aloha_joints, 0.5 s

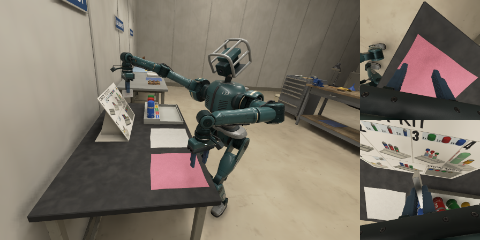R joints 120 41 -109 47 -74 105 -165, 560 -411 253, 2 1 -100, -17 -99 -1, 11. L joints 107 39 -111 75 -74 84 -68, 553 265 90, -1 0 -100, 98 -19 -1, 54. Torso joints 283. Base. Camera 1033 631 541, -63 -67 -40, -75 66 8
[1.868, 0.689, -1.937, 1.318, -1.296, 1.470, -1.195, 0.49, 2.093, 0.714, -1.907, 0.828, -1.291, 1.825, -2.883, 0.10, 0.283, 0.000, 0.000, 0.000]

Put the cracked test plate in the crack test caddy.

[1.867, 0.691, -1.937, 1.318, -1.297, 1.467, -1.197, 0.49, 2.093, 0.711, -1.907, 0.826, -1.292, 1.827, -2.882, 0.00, 0.283, -0.089, -0.040, -0.258]
